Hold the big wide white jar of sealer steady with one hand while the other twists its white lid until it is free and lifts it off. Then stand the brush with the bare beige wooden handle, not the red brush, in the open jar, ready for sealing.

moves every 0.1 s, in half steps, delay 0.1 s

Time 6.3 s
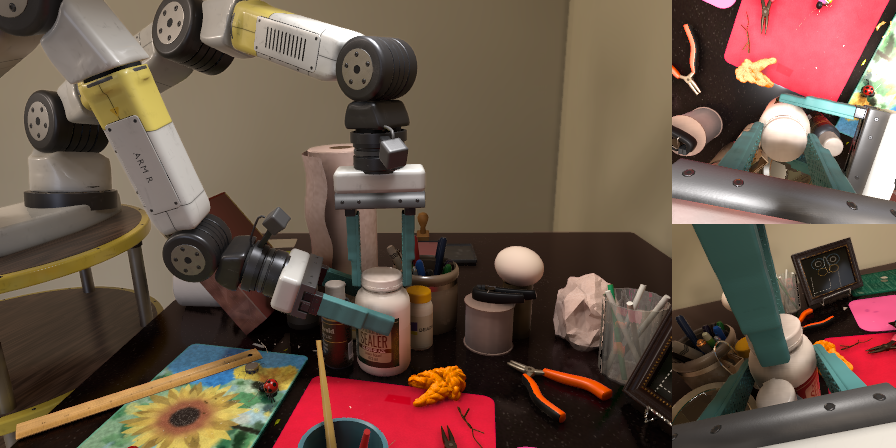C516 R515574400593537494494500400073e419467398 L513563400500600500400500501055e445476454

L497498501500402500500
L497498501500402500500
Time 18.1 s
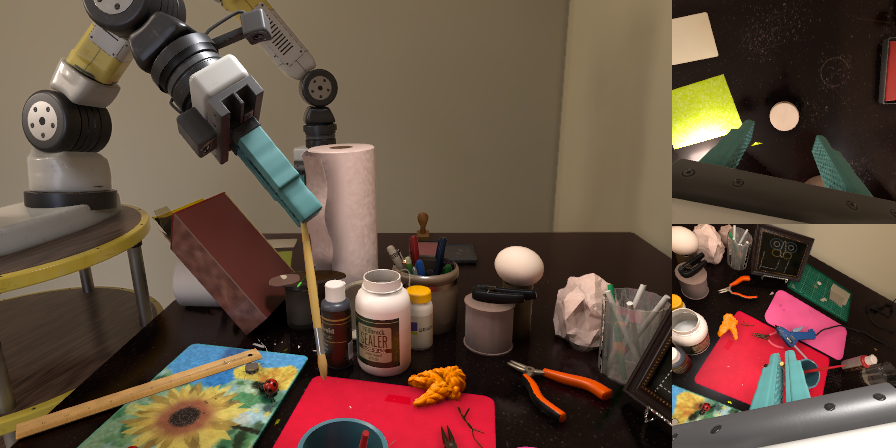C516 R494528363560576475524453415006e384428405 L492568503500600500589500455077e430437494

R533470596537512491500
R536474598539512495500
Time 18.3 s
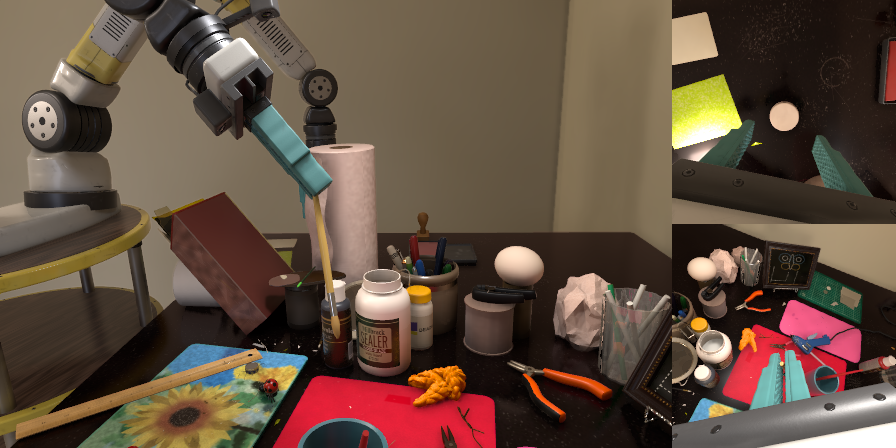C516 R497524373561577481518464409006e382426405 L492568503500600500589500455077e430437494

R535476595541512496500
R534478587537512498500
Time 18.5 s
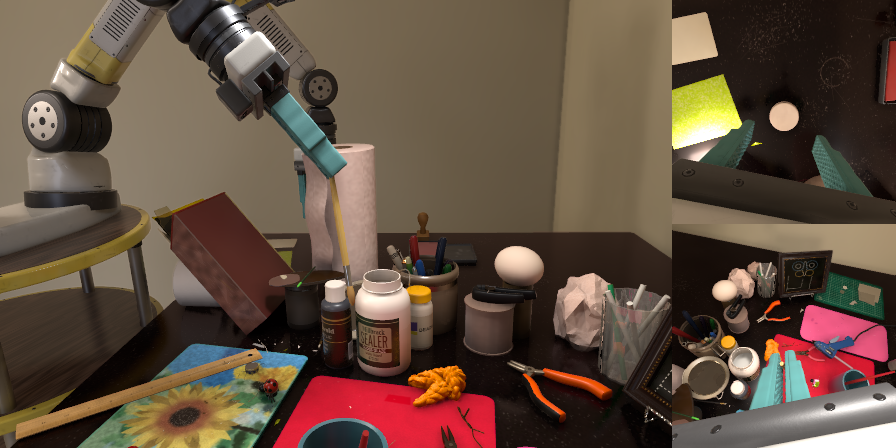C516 R501522384562578490513478403006e382426405 L492568503500600500589500455077e430437494

R529480576532510499500
R519486555522508500500
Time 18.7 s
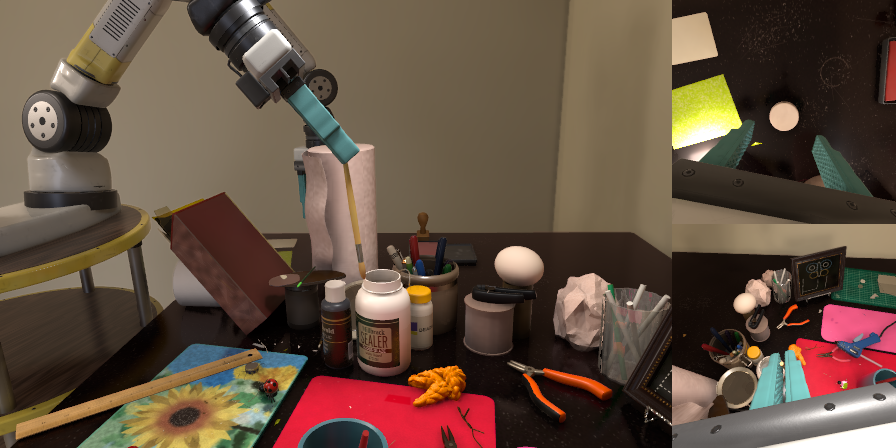C516 R505519393562579498508491401006e383427405 L492568503500600500589500455077e430437494

R510490533514504500500
R503494514
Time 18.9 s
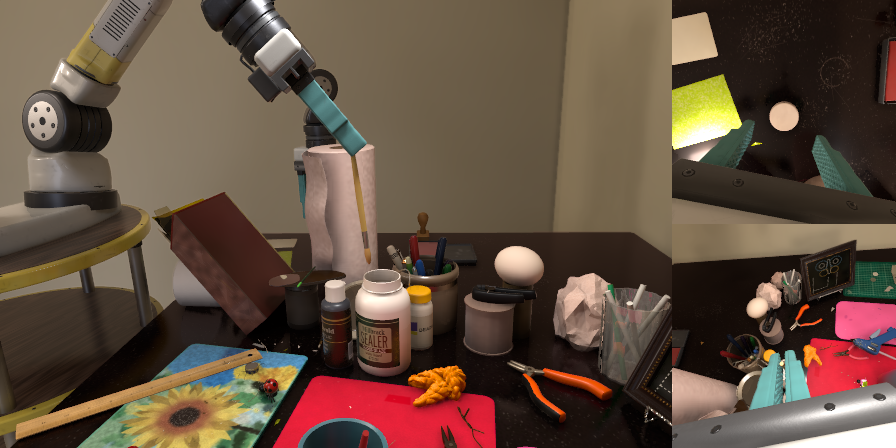C516 R507518399562579502506498400006e385428406 L492568503500600500589500455077e430437494

L498498499
R497498501500500500500
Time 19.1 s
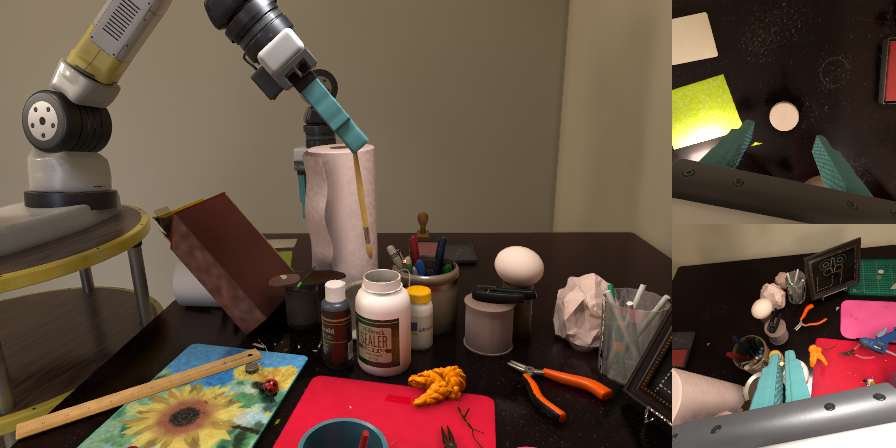C516 R508518400562579504506500400006e385428405 L492568503500600500589500455077e430437494

hold
R498500499
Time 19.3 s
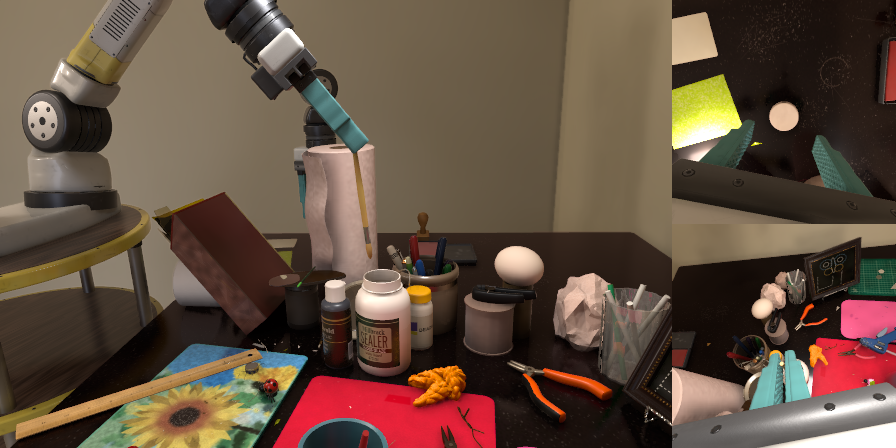C516 R508518400561579504506500400006e385428405 L492568503500600500589500455077e430437494

R501510498499500497500
R506524499501500496500
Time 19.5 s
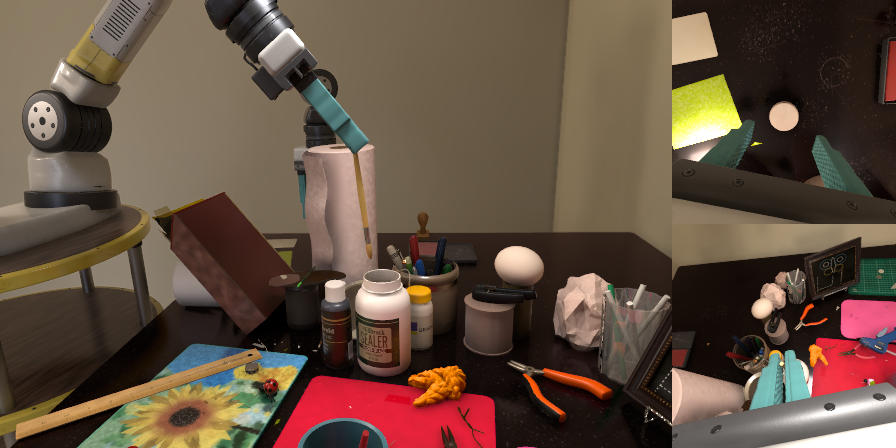C516 R508518400562579503506500400006e385428405 L492568503500600500589500455077e430437494

R507546500501500496500
R507568500
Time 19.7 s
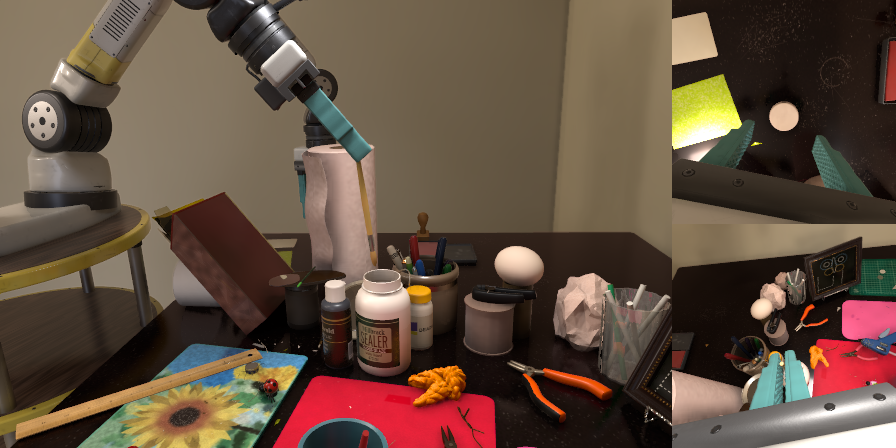C516 R509522400563578504505500400006e386429405 L492568502500600500589500455077e430437494

R504580501499500497500
R503586499
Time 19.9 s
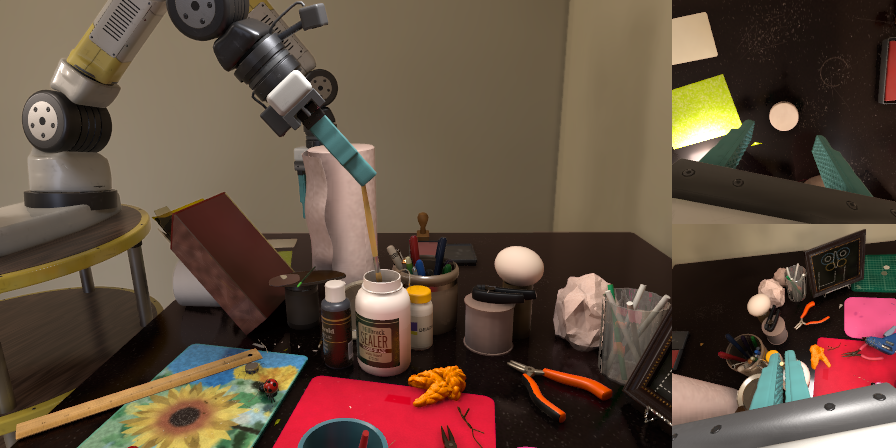C516 R510531400563577504506500400006e389432403 L492568502500600500589500455077e430437494

R503586499
R503582499
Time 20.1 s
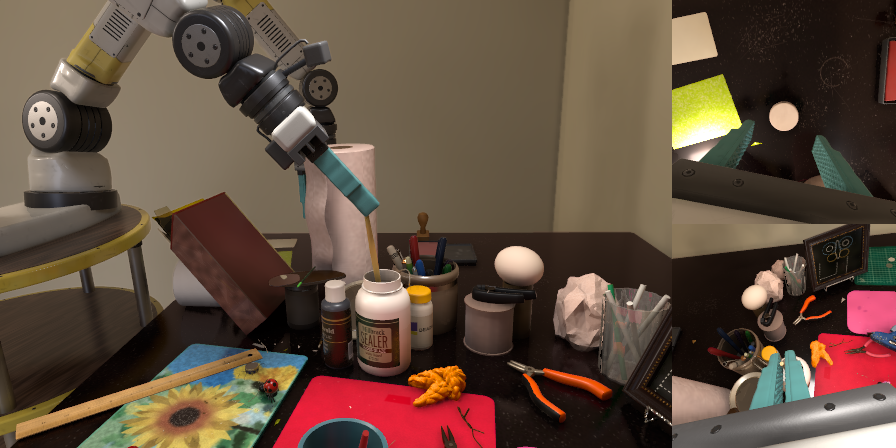C516 R511540400564577503505500400006e394435402 L492568502500600500589500455077e430437494

R503566499
R501548498
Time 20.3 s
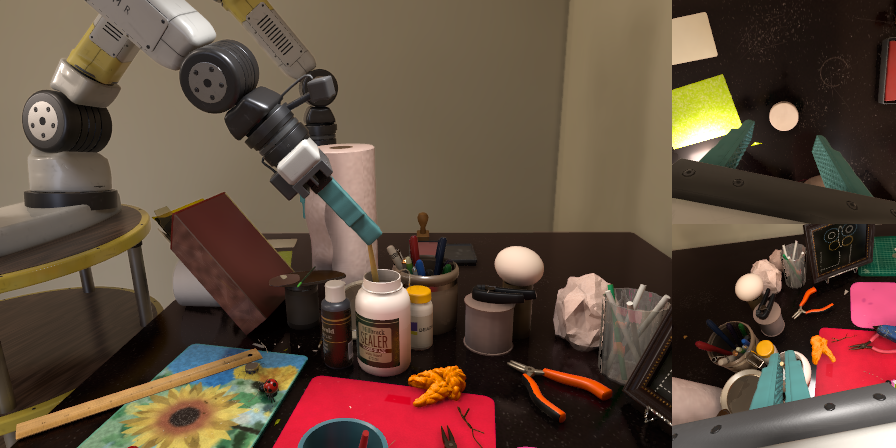C516 R511549400564577503505500400006e398440400 L492568502500600500589500455077e430437494

R500532500
R500520500500500500524
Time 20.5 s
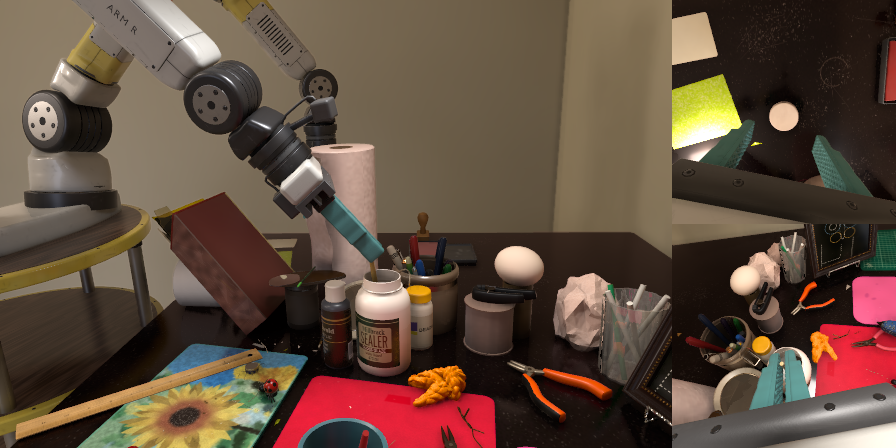C516 R511554400564577503505500400006e401443399 L492568502500600500589500455077e430437494

R500510500
R498504499
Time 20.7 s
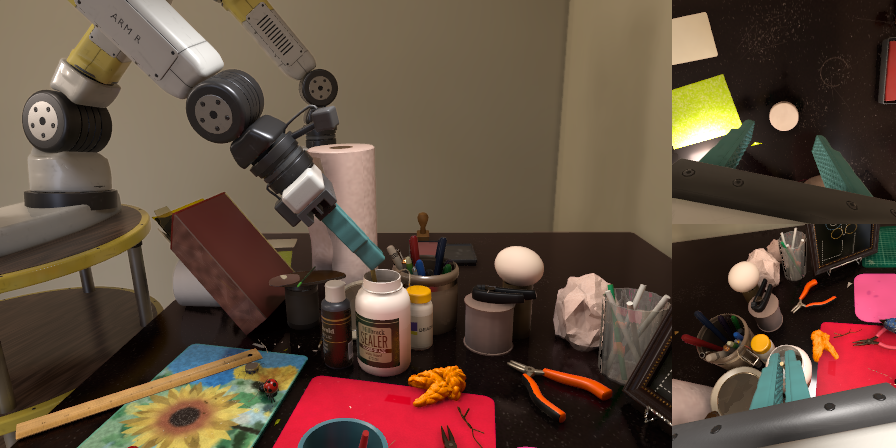C516 R512556400564577503506500400007e402444399 L492568502500600500589500455077e430437494

hold
hold
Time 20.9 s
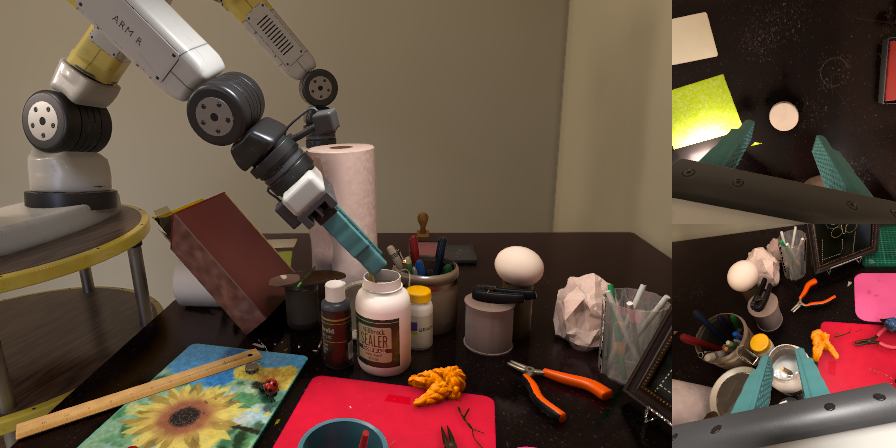C516 R512557400564577503505500400030e403444399 L492568502500600500589500455077e430437494

hold
hold
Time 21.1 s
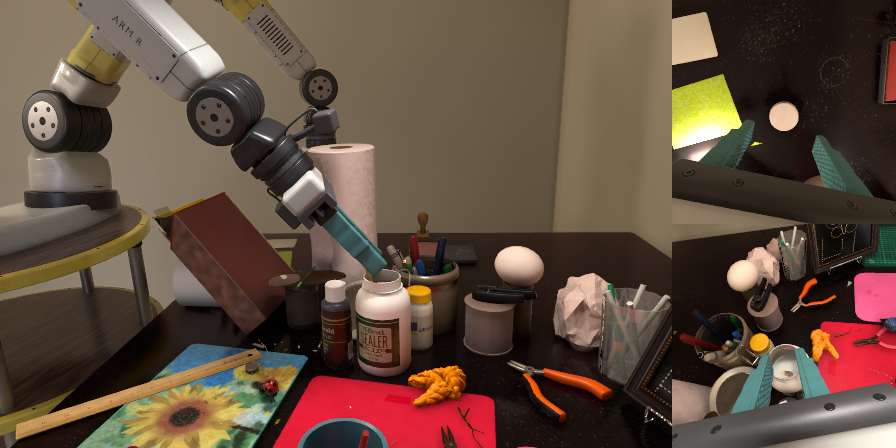C516 R512557400564577503505500400030e403445399 L492568502500600500589500455077e430437494

hold
hold
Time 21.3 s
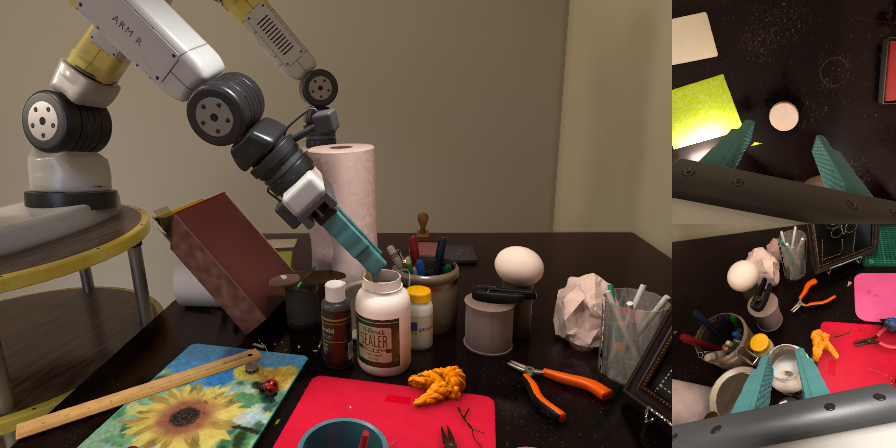C516 R512557400564577503505500400030e403445399 L492568502500600500589500455077e430437494

R493490500
R484480499
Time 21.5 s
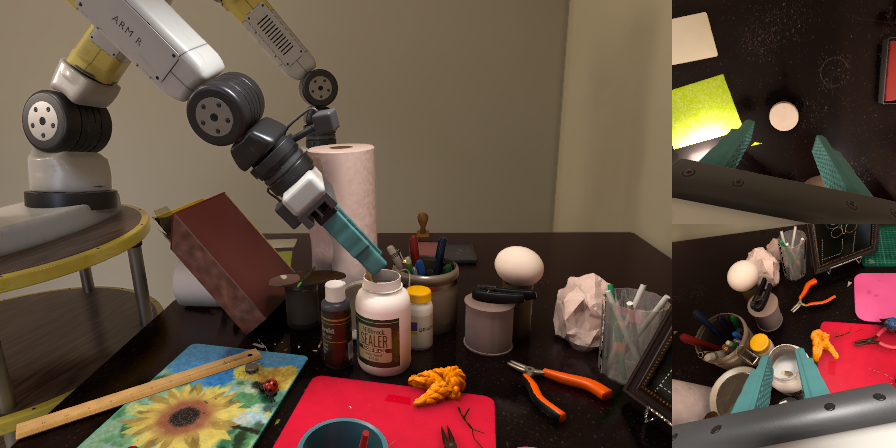C516 R512557400564577503505500400030e403444399 L492568502500600500589500455077e430437494

R469464499
R456452497500500500540
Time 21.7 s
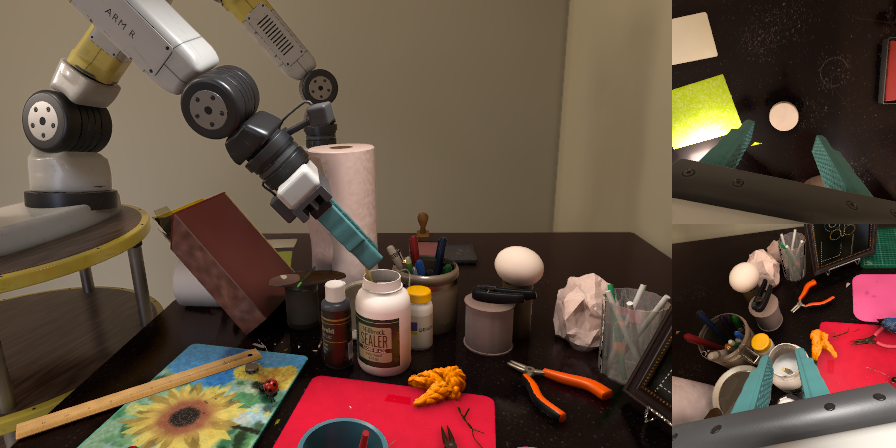C516 R510554400564577503505500400030e401443399 L492568502500600500589500455077e430437494

R443444496
R431442495
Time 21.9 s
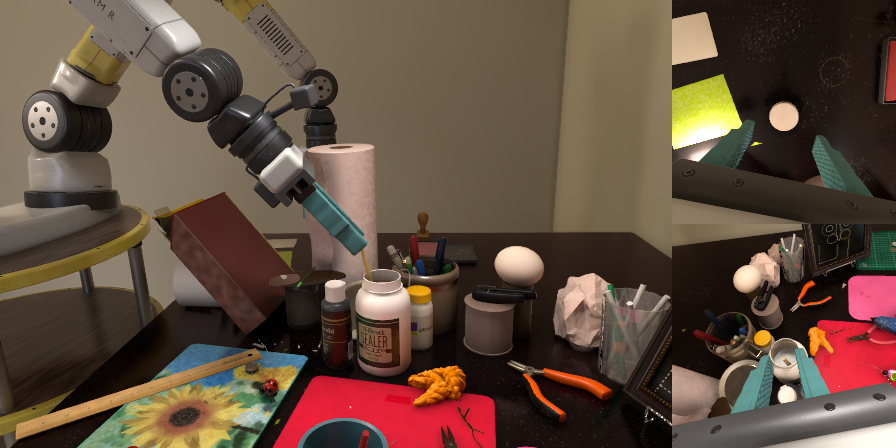C516 R504548399564577503505500400030e396438399 L492568502500600500589500455077e430437494

R433448496
R442458498
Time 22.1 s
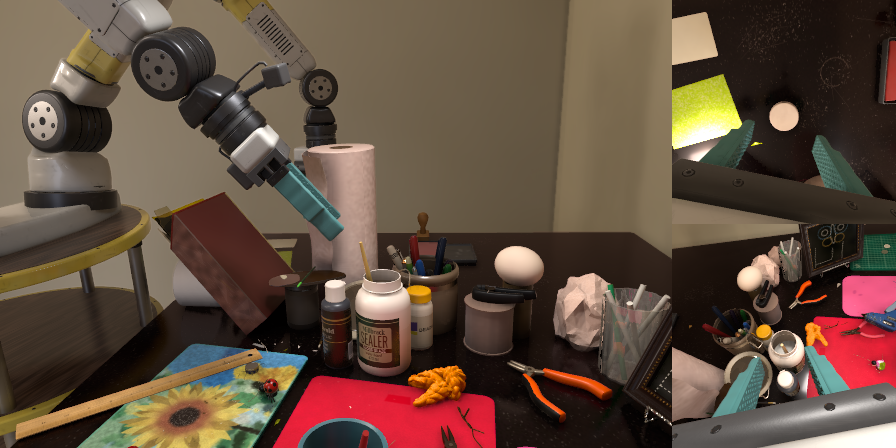C516 R497542399564577503505500400064e388432399 L492568502500600500589500455077e430437494

R456472497
R474484500
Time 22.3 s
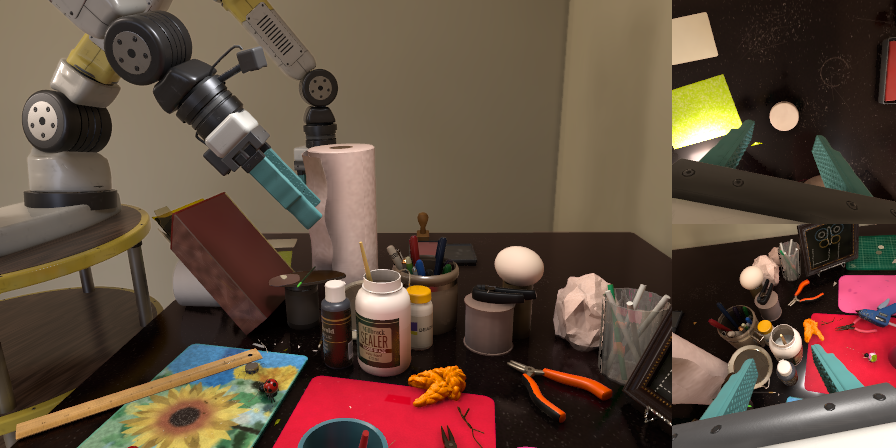C516 R491538398564577503505500400070e381428399 L492568503500600500589500455077e430437494

R488492500
hold
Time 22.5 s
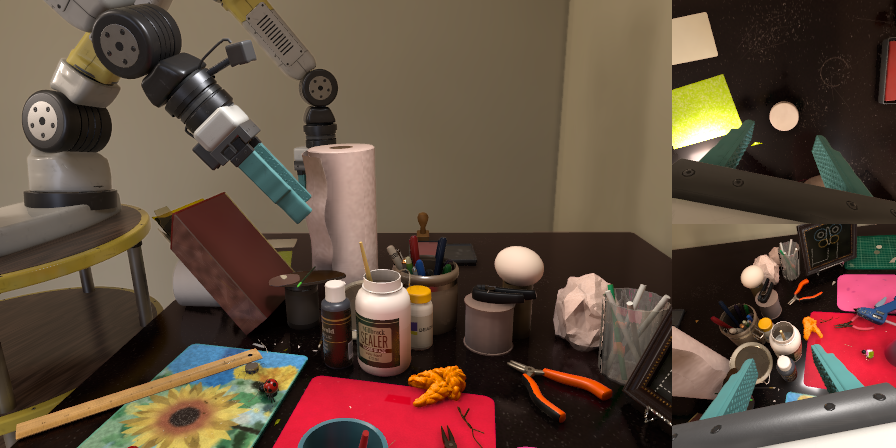C516 R489536398564577503505500400070e378427398 L492568502500600500589500455077e430437494

R497498501
hold
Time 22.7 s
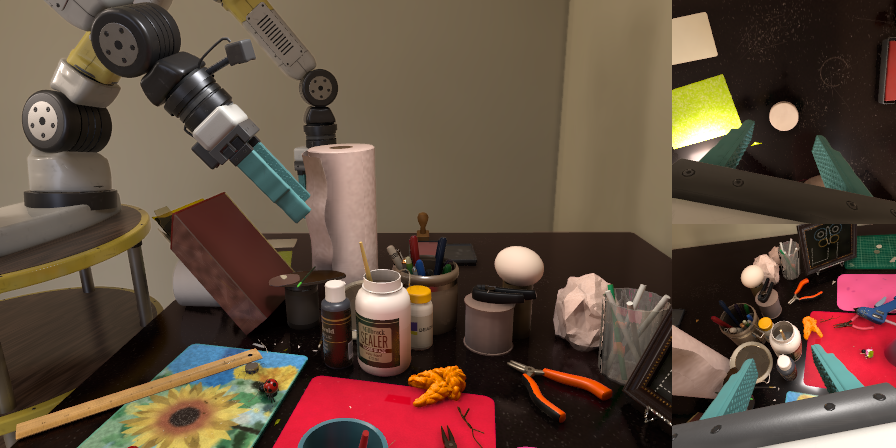C516 R489536398564577503505500400070e378426398 L492568502500600500589500455077e430437494

hold
hold
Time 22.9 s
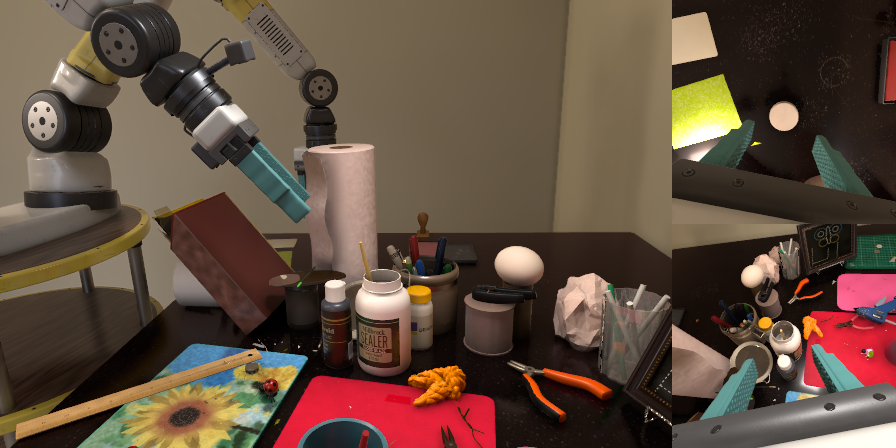C516 R489536398564577503505500400070e378426399 L492568502500600500589500455077e430437494

hold
hold
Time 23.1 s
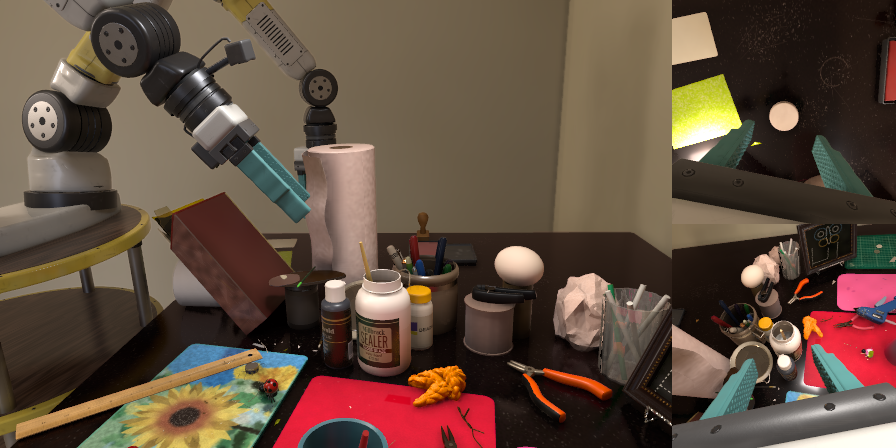C516 R489536398564577503505500400070e378426399 L492568502500600500589500455077e430437494

hold
hold
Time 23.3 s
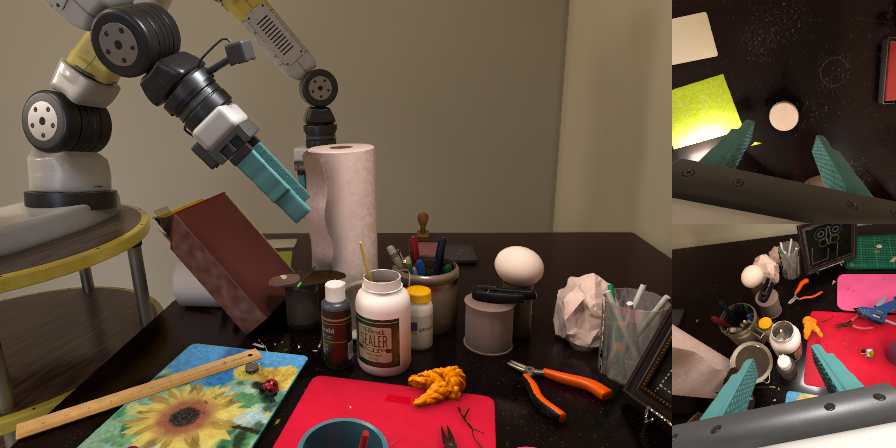C516 R489536398564577503505500400070e378426399 L492568502500600500589500455077e430437494

hold
hold
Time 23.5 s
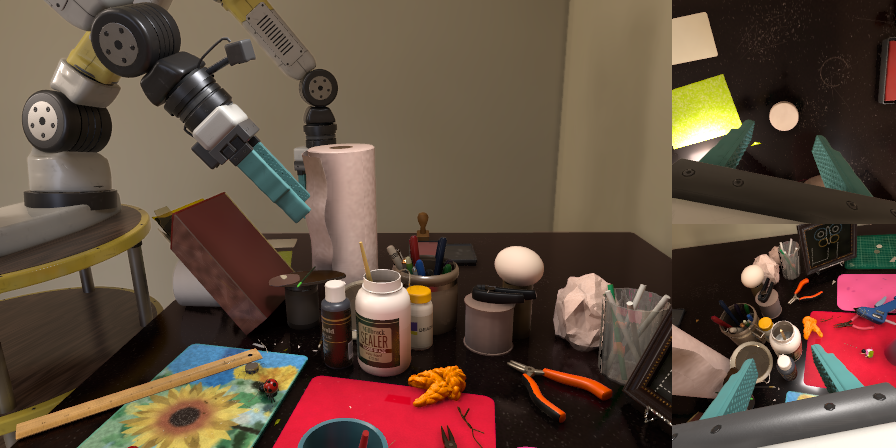C516 R489536398564577503505500400070e378426399 L492568502500600500589500455077e430437494

hold
hold
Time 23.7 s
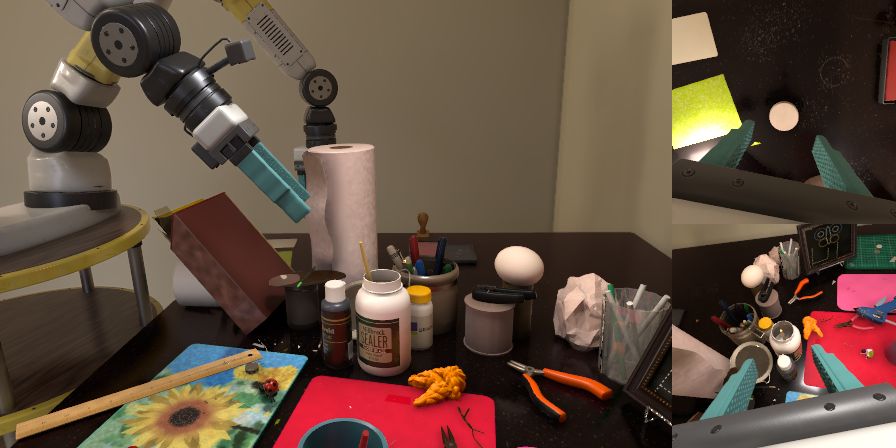C516 R489536398564577503505500400070e378426399 L492568502500600500589500455077e430437494

hold
hold
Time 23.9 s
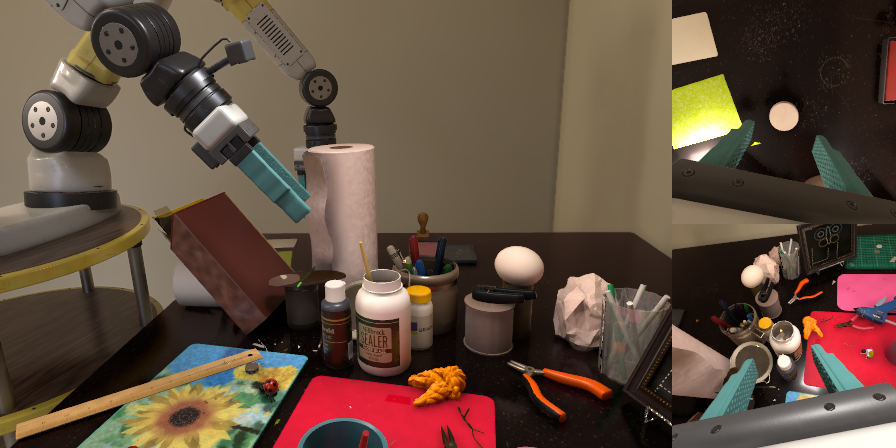C516 R489536398564577503505500400070e378426399 L492568502500600500589500455077e430437494

hold
hold
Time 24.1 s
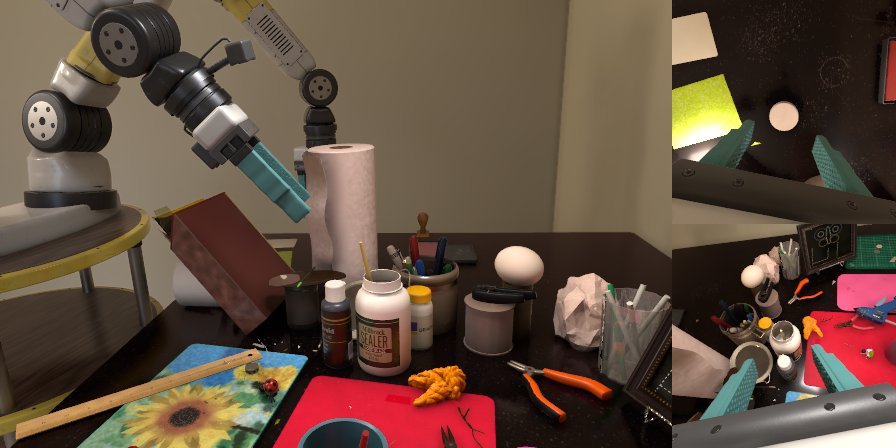C516 R489536398564577503505500400070e378426399 L492568502500600500589500455077e430437494

done
